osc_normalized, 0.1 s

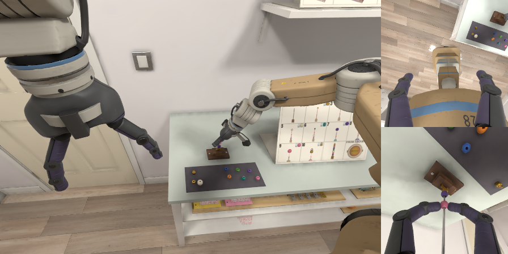R 483 -339 82, 35 13 -93, -33 94 0, 10, tips 0 -14 130, 0 13 131. L 284 23 384, 0 0 -100, 0 -100 0, 126, tips 0 75 146, 0 -74 147. Base. Camera 95 -36 608, 68 -29 -67, -40 -92 0

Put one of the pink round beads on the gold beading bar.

[-0.001, 0.000, -0.024, 0.000, 0.000, 0.000, 1.00, 0.000, 0.000, 0.000, 0.000, 0.000, 0.000, 0.000, 0.000, 0.000, 0.000, 0.000, 0.000, -1.00, 0.000, 0.000, 0.000, 0.000, 0.000, 0.000, 0.000, 0.000, 0.000]
